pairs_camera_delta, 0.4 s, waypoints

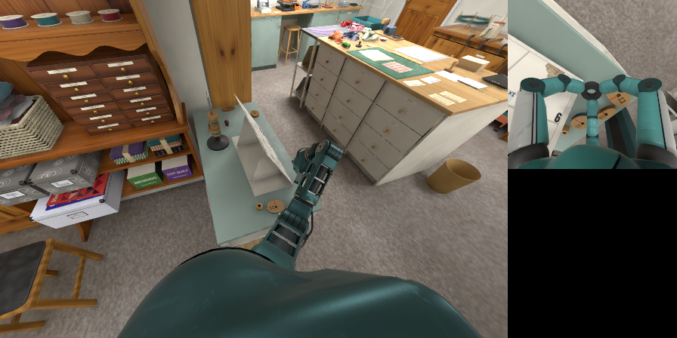R 210 38 760, 2 61 79, 45 70 -55, 25, tips 0 -22 136, 18 10 136, -17 10 136. Base. Head -24 52. Camera 1462, 0 -61 -79

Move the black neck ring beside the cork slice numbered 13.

position x=+2 y=+16 z=+8 rotation rx=-0.7 ry=-0.1 rz=+0.6 grip=-15 thumb thumb_x=+0 thumb_y=+5 thumb_z=-2 index index_x=-6 index_y=-6 index_z=-5 middle middle_x=+6 middle_y=-6 middle_z=-4 | base forward=+0 left=+0 turn_left=+0.0
